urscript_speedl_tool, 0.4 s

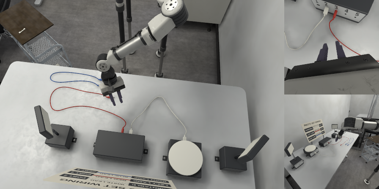R -110 978 455, 21 88 -43, -90 0 -43, 26. Base. Camera 1089, 1 89 45, 100 -1 0

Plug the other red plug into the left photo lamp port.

speedl(in_tool([-0.096, 0.026, -0.020, 0.48, -0.01, -0.88]), a=5)
rq_move(194)
set_base([0.000, 0.000, 0.000])
